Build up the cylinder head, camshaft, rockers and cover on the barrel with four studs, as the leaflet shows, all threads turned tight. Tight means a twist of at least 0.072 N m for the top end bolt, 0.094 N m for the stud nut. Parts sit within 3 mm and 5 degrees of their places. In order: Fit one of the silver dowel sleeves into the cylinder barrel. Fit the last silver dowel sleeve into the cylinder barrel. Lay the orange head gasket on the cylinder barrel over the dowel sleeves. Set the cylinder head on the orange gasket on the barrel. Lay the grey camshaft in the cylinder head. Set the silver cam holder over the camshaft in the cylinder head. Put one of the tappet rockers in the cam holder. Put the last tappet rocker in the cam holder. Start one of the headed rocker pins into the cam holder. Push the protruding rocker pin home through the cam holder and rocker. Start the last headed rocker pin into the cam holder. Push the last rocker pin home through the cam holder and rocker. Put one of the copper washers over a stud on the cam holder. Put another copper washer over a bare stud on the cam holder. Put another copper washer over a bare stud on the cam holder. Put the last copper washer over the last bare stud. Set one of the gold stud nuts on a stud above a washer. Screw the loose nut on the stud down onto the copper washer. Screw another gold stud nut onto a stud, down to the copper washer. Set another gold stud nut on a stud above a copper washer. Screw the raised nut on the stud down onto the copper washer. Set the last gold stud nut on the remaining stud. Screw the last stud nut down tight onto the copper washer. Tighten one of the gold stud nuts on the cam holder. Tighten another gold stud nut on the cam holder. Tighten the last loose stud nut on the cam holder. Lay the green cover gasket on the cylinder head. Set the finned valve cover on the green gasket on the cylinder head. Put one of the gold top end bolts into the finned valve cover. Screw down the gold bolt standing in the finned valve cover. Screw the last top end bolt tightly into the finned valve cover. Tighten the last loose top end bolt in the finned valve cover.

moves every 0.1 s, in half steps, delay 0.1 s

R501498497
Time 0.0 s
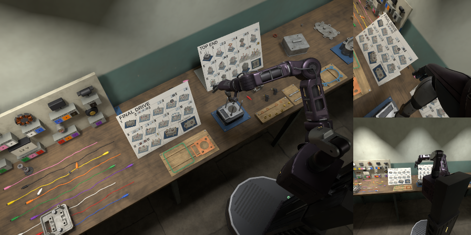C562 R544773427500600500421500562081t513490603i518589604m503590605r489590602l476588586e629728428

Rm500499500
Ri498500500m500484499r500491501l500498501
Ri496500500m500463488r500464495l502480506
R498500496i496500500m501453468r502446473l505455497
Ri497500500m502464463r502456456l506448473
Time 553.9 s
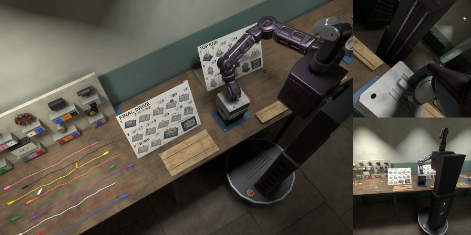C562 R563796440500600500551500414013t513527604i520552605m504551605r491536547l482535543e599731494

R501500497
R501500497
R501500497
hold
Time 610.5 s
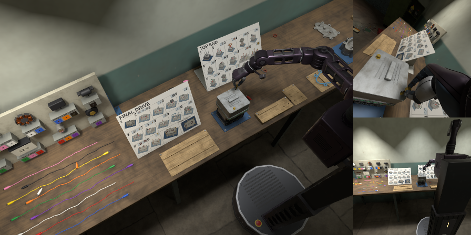C562 R568793457499600499401499486000t513530604i513548606m506538553r492536547l482535543e656740453

R498498496500496504500
hold
R498500496
hold
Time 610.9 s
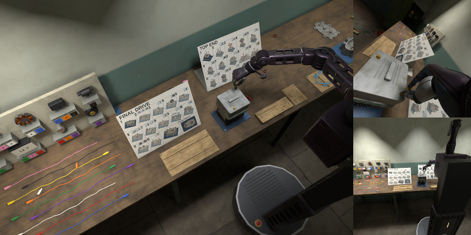C562 R568793457495600499402495483000t513530604i513548606m506538553r492536547l482535543e658742453

hold
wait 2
R496498497
hold
hold
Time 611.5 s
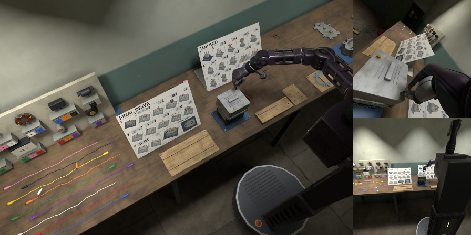C562 R568793457495600499402495483000t513530604i513548606m506538553r492536547l482535543e657742453

R499502498
R499506498
R501510497502502504500
R503510496503504505500
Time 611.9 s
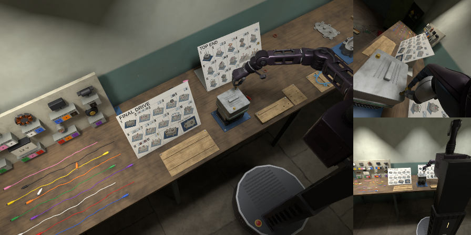C562 R568794457495600499402495483000t513530604i513548606m506538553r492536547l482535543e657742453

R504510495502506508500
R502510495503510505500
R500510496501514502500
R498510496500516500500t500509497
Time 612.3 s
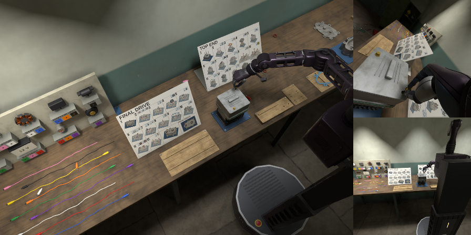C562 R568796457491600501401491488000t513531604i514546605m506538553r492536547l482535543e660744453

R498510496500516500500
R499510498501516502500
R501510497501514502500t501507498
R500506496500510500500e498496501
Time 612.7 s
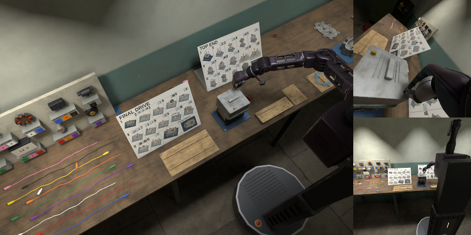C562 R568799457490599502400490500000t512533603i514544605m506538553r492537547l482535543e661745453

Re498494501
hold
hold
Rt501507498i501493498
Rt500503499i500497499
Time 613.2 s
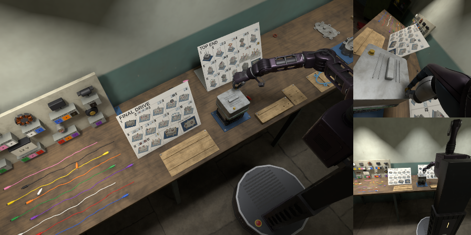C562 R568800457490599502401490504000t512531604i514546605m506538553r492537547l482535543e661744453

Rt500499500i500500499
Rt501498500i500502499
Rt501498499i500502499
hold
R500498496501500497500t500499500
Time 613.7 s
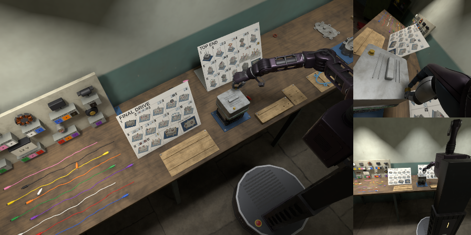C562 R568800457490599502401490504004t512528604i513549605m506538553r492537547l482535543e661744453

R498498483498498487500
R497498472494498480500t500501500
R508498485497500486500t500501500
R517498507i500501500m500498503r500498502l500498502
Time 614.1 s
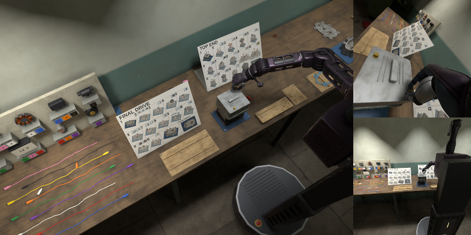C562 R568799454499600500400499503004t512527604i513550605m506538553r492537547l482535543e657743453

R515498528t501499501i500502501m500499503r500499503l500499502
R500498536m500499506r500498505l500498505
R484500535m500500505r500499504
R473502514i499495499m500500502r500499503
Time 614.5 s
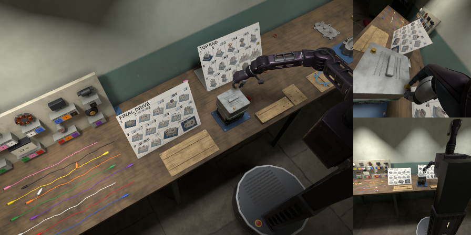C562 R570799459500600500400500504006t513527605i513554606m506537557r492535551l482533546e658742453

R473500482i499499499m500500502
R484498461m500500502r500500502l501500501
R504498460l501500501
R517498467t505502499m500500502r500500502l500500501
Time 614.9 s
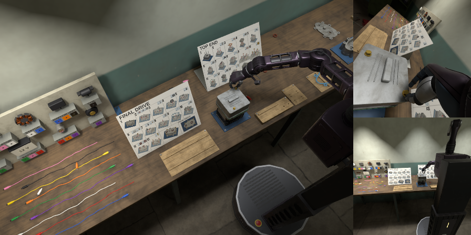C562 R566800457500600501400500504009t507523605i513552605m506536560r492534554l482533549e654743452

R522498486t506505499l500500501
R523500511t502502499e524490508
R513500529t500501500e509492504
R499498537t499500500
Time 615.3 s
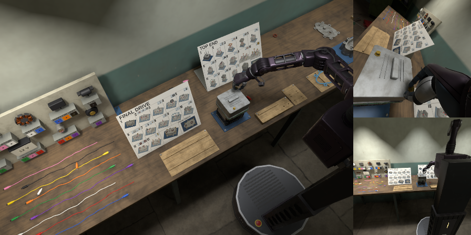C562 R570799455500600500400500503005t513527604i513553605m506536562r492534555l482533550e659742453

R484500531
R472500507
R475500481t500499500i500499500
R485498463
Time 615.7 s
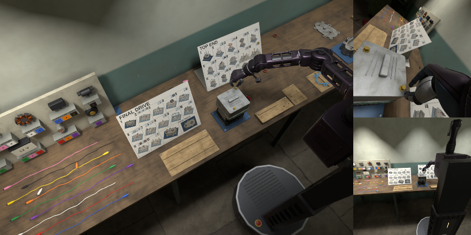C562 R567799460500600500400500504005t513527604i513552605m506536562r492534555l482533550e655742452

R504498460
R517498467t506502500
R524498485t507505500
R523500511t502502500
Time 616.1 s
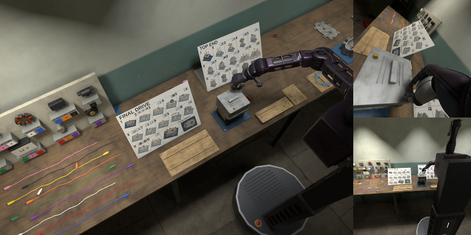C562 R568799454500600501400500504006t512526604i513552605m506536562r492534555l482533550e656742452

R513500529
R499500537t499500500
R483500533
R474500511i500496499
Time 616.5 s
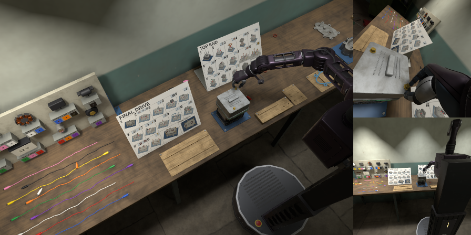C562 R570799459500600500400500504006t513527604i513554605m506536562r492534555l482533550e658742453

R475498481i500499500e475494495
R484498461e490494498
R504498460e506496504
R517500467t506502500e521500505
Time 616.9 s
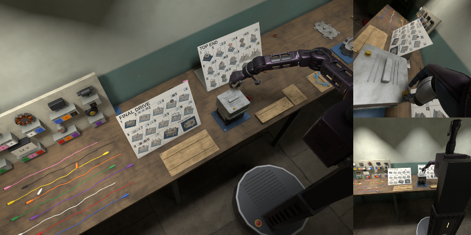C562 R566799457500600501400500504008t506524604i513552605m506536562r492534555l482533550e654741452

R524500485t507504500e526498507
R525500510
R513500529t500501500
R497498538t499500500
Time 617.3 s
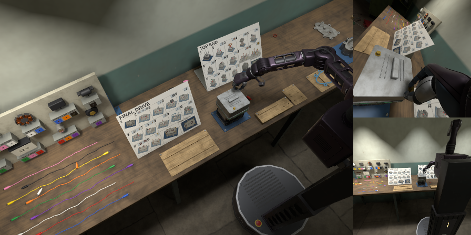C562 R571799455500600500400500503006t514527605i513553606m506536562r492534555l482533550e659741453

R483500533
R472502512i500495499
R476500483i500499500
R486498460
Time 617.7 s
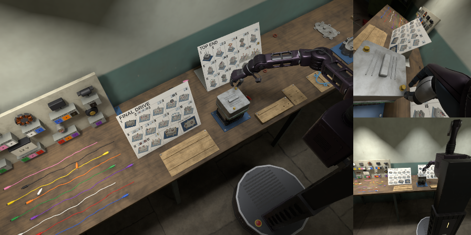C562 R567800460500600500400500504005t513527605i513552605m506536562r492534555l482533550e655742452

R504496460
R517498467t506502500
R523498488
R523500511
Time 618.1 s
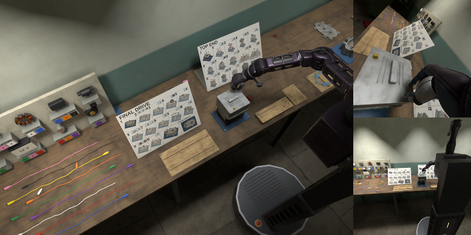C562 R568799454500600501400500504006t512526605i513552606m506536562r492534555l482533550e656741453

R513500529t500501500
R499500537
R485502532t499500500e482496496
R473502509i500496499e470496493
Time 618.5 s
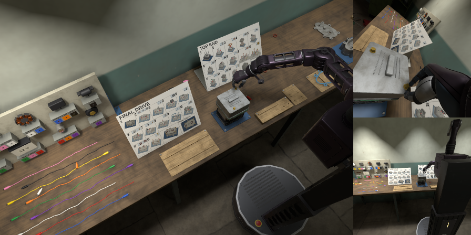C562 R570799459500600500400500504006t513527605i513554606m506536562r492534555l482533550e658741453

R475498481
R484498461
R502498461
R518498469t506502500
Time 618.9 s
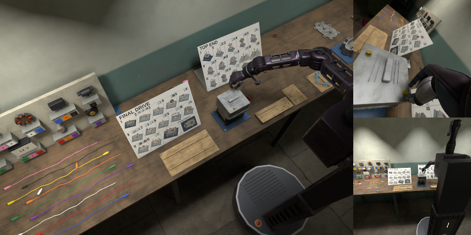C562 R566800456500600501400500504009t506523605i513552605m506536562r492534555l482533550e654741452

R523498488t507504499
R523498511t502502500
R512498528
R499500537t499500500
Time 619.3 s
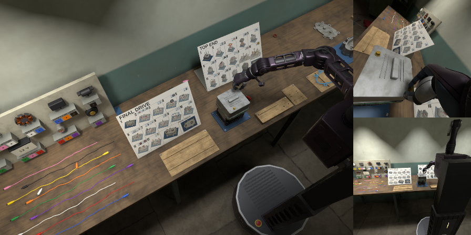C562 R571799455500600500400500503005t514527605i513553606m506536562r492534555l482533550e658741453

R484502535i499499500
R472506512
R473500482
R484498461e490490498
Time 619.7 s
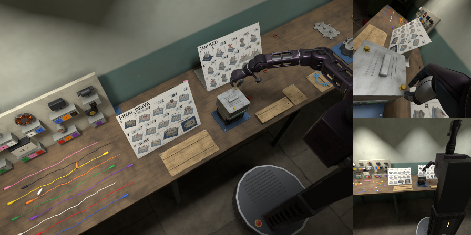C562 R567800460500600500400500504005t513527604i513552606m506536562r492534555l482533550e655741452

R504498460
R518498469
R523498488t504505500
R523500511t501501500
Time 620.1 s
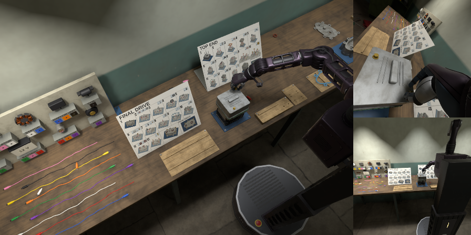C562 R568799454500600501400500504006t512526605i513552606m506536562r492534555l482533550e656740453

R513500529
R499500537
R485502532
R473502509i500496499
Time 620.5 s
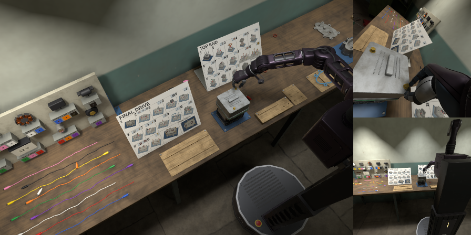C562 R570799459500600500400500504006t513526605i513554606m506536562r492534555l482533550e658740453

R475498481
R484498461i500500499
R502498461
R517498467i500501500
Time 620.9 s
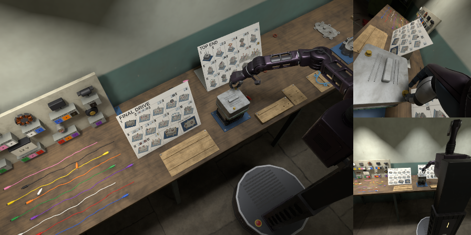C562 R566799456500600501400500504009t507523605i513552605m506536562r492534555l482533550e654741452

R523498488t505505499
R524498512t501502500
R513500529e511494503
R499500537e491494500
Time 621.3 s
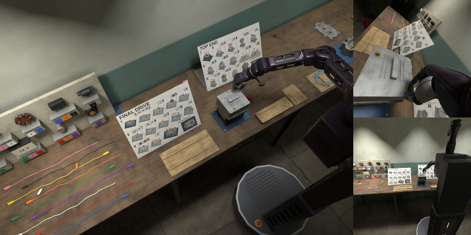C562 R571799455500600500400500503006t513527604i513553605m506536562r492534555l482533550e658740453

R484504531i499498500
R472506512
R478500500
hold
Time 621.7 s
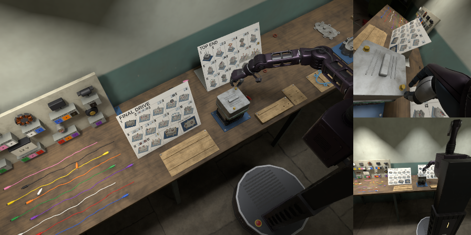C562 R567800461500600500400500504005t513527605i513552605m506536562r492534555l482533550e655740453

hold
hold
hold
hold
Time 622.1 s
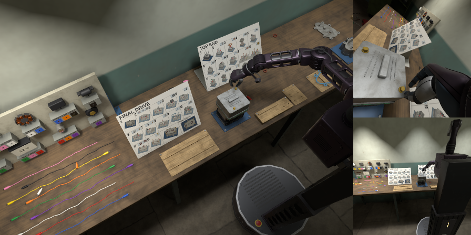C562 R567799460500600500400500504005t513527605i513552605m506536562r492534555l482533550e654740452

R494500479
R493498461
R504498460
R517500467
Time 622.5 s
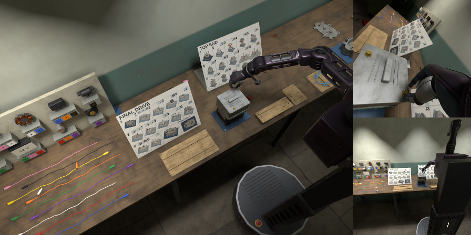C562 R566799456500600501400500504007t507524605i513552605m506536562r492534555l482533550e654740452

R525502487t507503499
R524500512t502501500
R513500529
R499500537t499499500
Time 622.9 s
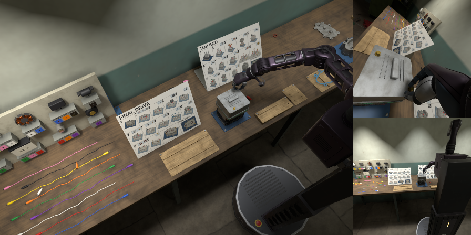C562 R570799455500600500400500503005t514527605i513552606m506536562r492534555l482533550e658740454

R485504532i499500500
R471506510
R473500482
R484498461e490490498
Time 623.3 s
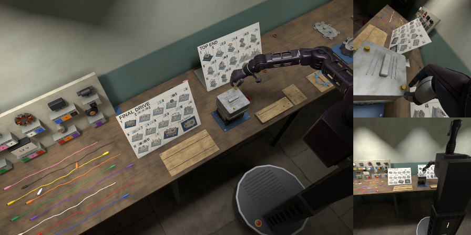C562 R567800460500600500400500504006t513526604i513552606m506536562r492534555l482533550e655740453

R504496460
R518498469t505503500
R524500490t505504500
R524500512t501502500
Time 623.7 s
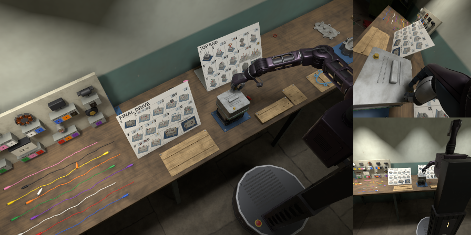C562 R569799454500600501400500504006t512526605i513552606m506536562r492534555l482533550e656739453

R512500528
R499498537t499500500
R483502533
R471504510i500498499
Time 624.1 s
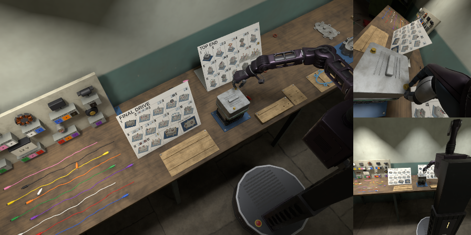C562 R570799459500600501400500504005t513527605i513553606m506536562r492534555l482533550e658739454

R475500481i500499500
R485498463
R504498460
R518500469t504503500
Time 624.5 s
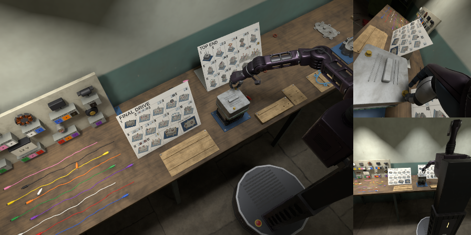C562 R566799456500600501400500504009t508523605i513552606m506536562r492534555l482533550e654739452

R522500491t504503500e522492507
R523500511
R514498527
R499500537
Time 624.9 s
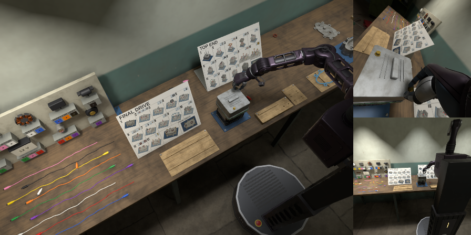C562 R571799455500600500400500503006t513527605i513553606m506536562r492534555l482533550e658738454

R484502535
R471506510
R473500482
R485498463
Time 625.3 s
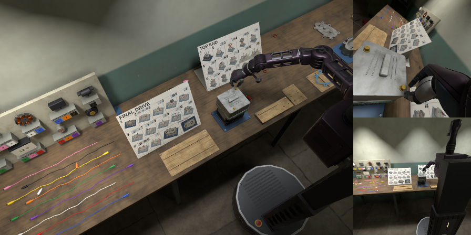C562 R567800460500600500400500504005t513527605i513552606m506536562r492534555l482533550e655739453

R504496460
R518498466
R523500488t505503499
R524500512e520490508
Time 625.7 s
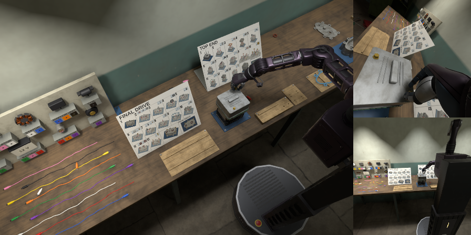C562 R569799453500600501400500504006t513526605i513552606m506536562r492534555l482533550e655739453

R513500529t500500499e511494503
R499500537t499500500
R485506532
R471506510
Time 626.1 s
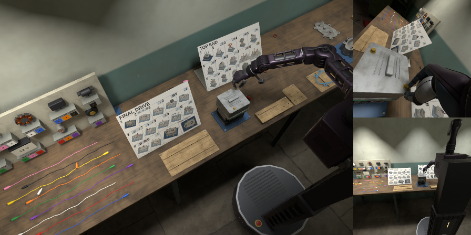C562 R570799459500600500400500504005t513527604i513552606m506536562r492534555l482533550e658738454

R473500482
R486498460
R504496460
R518498469t505501500
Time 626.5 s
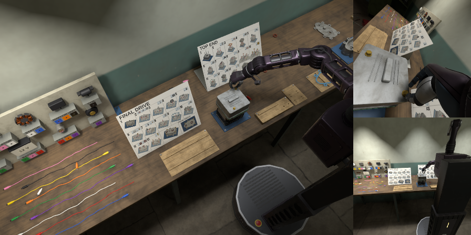C562 R566799456500600501400500504007t507524604i513552606m506536562r492534555l482533550e653739452

R523500488t506503500
R523500511t502501500
R513500529
R499500537e497498499
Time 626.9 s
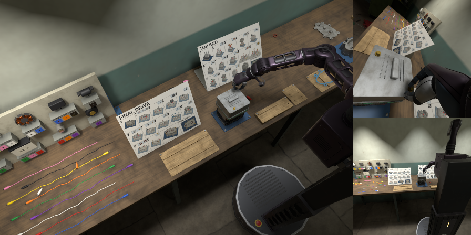C562 R571799455500600500400500503006t513527604i513553606m506536562r492534555l482533550e658738454

R484504531e479500495
R471506510e469502491
R473500482t499500500
R486496460
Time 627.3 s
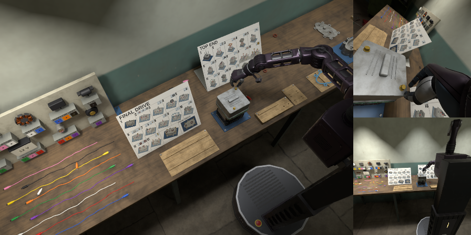C562 R567800460500600500400500504005t513527604i513552606m506536562r492534555l482533550e654738453

R504496460
R518500469t504503500
R524502490
R524500512
